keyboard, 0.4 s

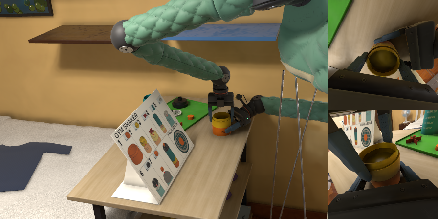R 191 861 1659, -88 29 -38, -39 0 92, 85. L 188 819 1658, 0 100 0, 98 0 -17, 85. Base. Camera 889, -4 41 91, 100 9 0

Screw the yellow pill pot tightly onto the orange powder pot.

R> r2 e1 x10 L> w1 q3 x10
